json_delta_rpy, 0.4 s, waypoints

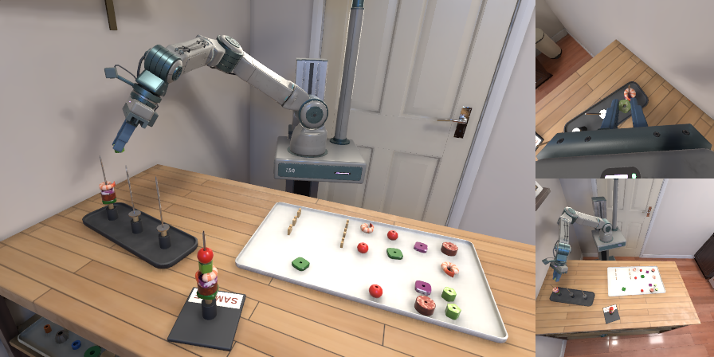R 565 -500 216, 30 -49 -82, -85 -52 0, 20. Camera 1259 -88 471, -90 -5 -42, -7 100 3

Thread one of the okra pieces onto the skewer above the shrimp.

{"arm": {"position": {"x": -3.9, "y": -15.8, "z": 2.7}, "rotation": {"roll": 0.0, "pitch": -0.1, "yaw": -0.5}, "grip": 0.17}}
